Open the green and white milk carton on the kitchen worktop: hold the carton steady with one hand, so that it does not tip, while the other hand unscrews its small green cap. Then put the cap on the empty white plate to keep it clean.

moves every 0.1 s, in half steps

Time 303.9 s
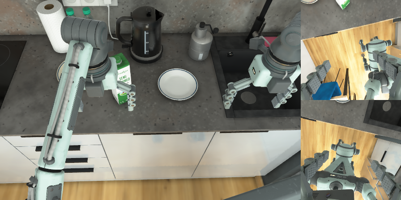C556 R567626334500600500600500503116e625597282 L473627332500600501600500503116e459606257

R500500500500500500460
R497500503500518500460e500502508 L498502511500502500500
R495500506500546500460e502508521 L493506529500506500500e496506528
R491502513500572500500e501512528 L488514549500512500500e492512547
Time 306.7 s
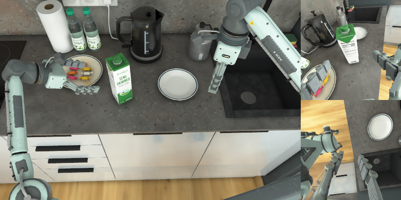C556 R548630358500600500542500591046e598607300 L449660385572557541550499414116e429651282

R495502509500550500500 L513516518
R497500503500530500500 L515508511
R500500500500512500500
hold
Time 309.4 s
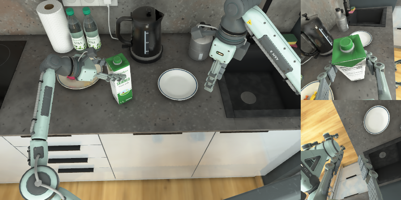C556 R548630359500600500558500581046e596608300 L470665398572556542550500413066e433650289

L504490498500500500496
L510480495
L529474486
L550476475
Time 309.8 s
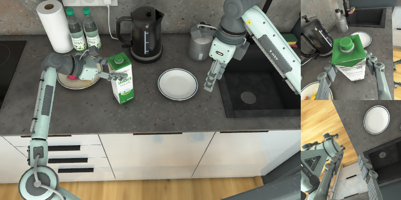C556 R547630359500600499558500581046e596608300 L472663397572556541550500414066e433648288

L567482466
L579490461
L585496458
L585498458
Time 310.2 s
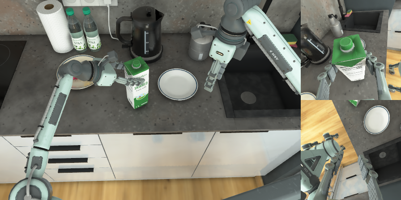C556 R548630359500600499558500581046e596608300 L487661389571556542551500414066e430648281

L583496460
L585496458
L585496458
L585496458
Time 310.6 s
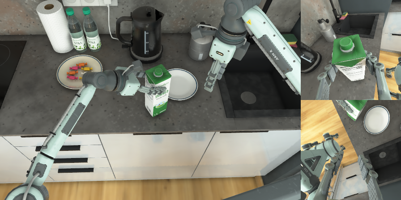C556 R548630359500600499558500581046e596608300 L506661380571556542551500414066e430645278

L585498458
R499500501 L582498458
R492508506 L572500463
R482518511 L561504469
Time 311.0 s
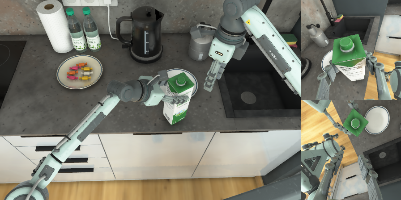C556 R547631359500600499558500582046e595608301 L527661370571556542551500414066e432640277

R472528518 L542512478
R470532521 L526516486
R474528517 L511514494
R481520512 L501510499
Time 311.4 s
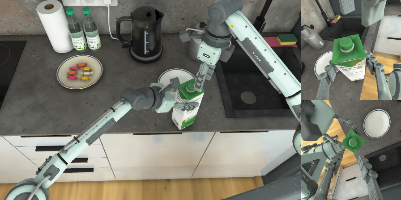C556 R541637363500600499558501582046e590612304 L533664367572556542550500414066e433638278

L499504499
hold
R500500500
hold
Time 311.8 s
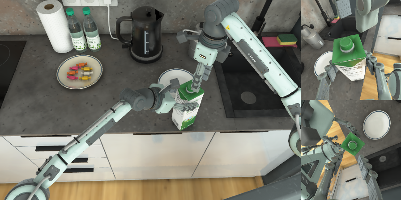C556 R540638364500600499558500581046e589613305 L533665367572556542550500414066e433639278

R499502501
R490514507500496500500
R481530515500492500500
R479536516500492500500
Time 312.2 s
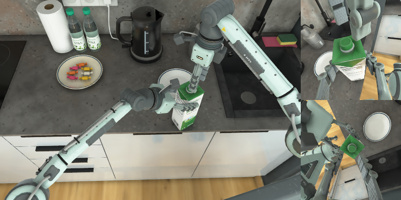C556 R538641366500600500555500583046e588615307 L533665367572556542550500414066e433639278

R485532513500492500500e501512514
R490526507501494501500e509506511
R496520504501496501500e510500504
R499512501e506498500
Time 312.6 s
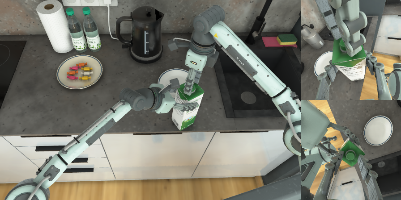C556 R535648368500600500552500586046e589616309 L533665367572556542550500414066e433639278

Re503498500
hold
hold
R500500500500500500460
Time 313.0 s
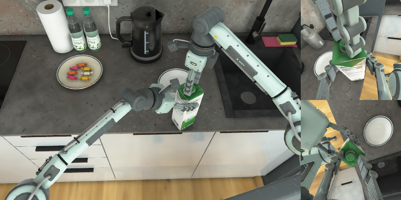C556 R535648368500600500551500586046e589616309 L533665367572556542550500414066e433639278

R500500500500500500460
R500500500500500500460
R500500500500500500460
R501500499500500500466
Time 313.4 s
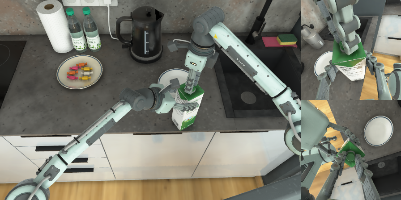C556 R535648368499600500551500586027e589616309 L533665367572556542550500414066e433639278

hold
hold
hold
R500500500501496499500
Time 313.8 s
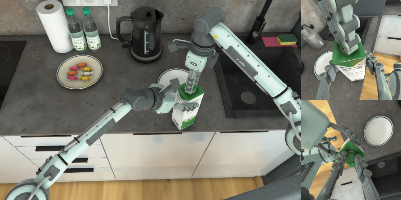C556 R535648368499600500551500586026e589616309 L533665367572556542550500414066e433639278

R500498500501476499500
R500498500500448500500
R501498501500418500500
R501498501501396499500
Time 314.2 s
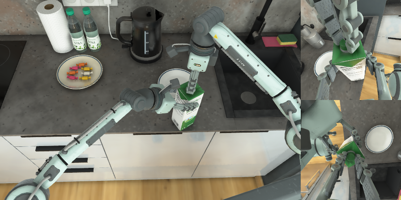C556 R535648368500600500517500599026e590617310 L533665367572556542551500414066e433639278

R501498501501386499500
R501498501500386500500
R501498501500386500500
R500498500501386499500
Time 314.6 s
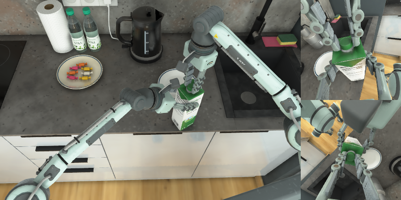C556 R535648368500600499436500577026e591619313 L533665367572556542550500414066e433639278

R500498500501386501500e504502504
R500498500500386500500
R500498500501386499500
R500498500500386500500
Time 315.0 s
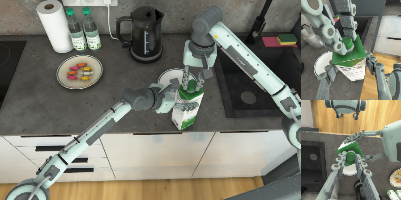C556 R535648368500600500400500500026e592620314 L533665367572556542550499414066e433639278

R501498501500386500500
R501498501500386500500
R500498500500386500500
R500498500500384500500
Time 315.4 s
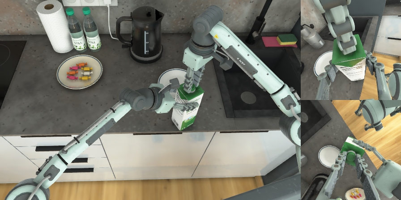C556 R535648368500600500435500424026e593622316 L533665367572556542550499414066e433639278

R500498500500384500500
R500498500500386500500
R500498500500386500500e500502503
R500498500500386500500
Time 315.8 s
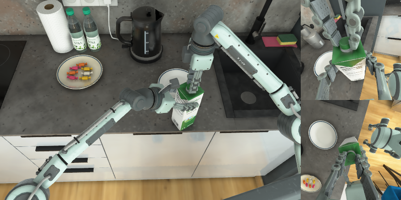C556 R535648368500600500517500401026e593624318 L533665367572556542550499414066e433639278

R500498500501386499500
R500498500501386499500
R500498500500384500500e497502500
R500498500500386500500
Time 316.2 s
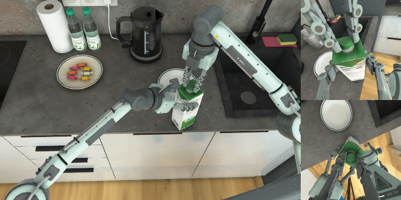C556 R535647368499600500587500450026e593625319 L533665367572556542550499414066e433639278

R500496500501386499500e493496493
R500496500501388499500
R500494500500404500500e494494492
R500494500500426500500
